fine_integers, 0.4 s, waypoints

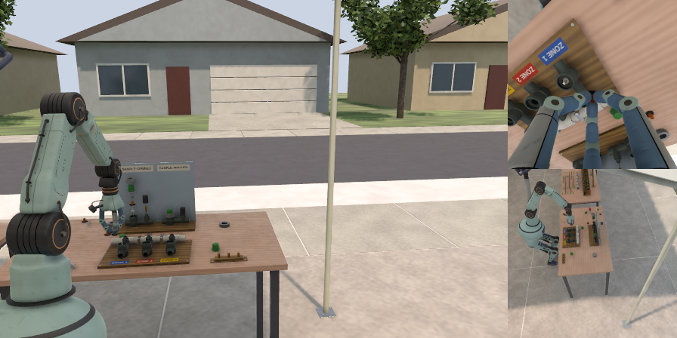R 417 -45 103, 0 0 -100, 87 50 1, 5, tips 0 -11 146, 10 5 146, -9 5 146. Base. Camera -1051 -534 685, 97 -4 -23, -4 -100 -1
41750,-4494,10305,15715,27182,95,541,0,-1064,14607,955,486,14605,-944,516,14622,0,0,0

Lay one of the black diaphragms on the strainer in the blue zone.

38269,-8326,9604,15738,27213,-29,0,0,-833,14496,675,338,14454,-711,375,14476,0,1,0
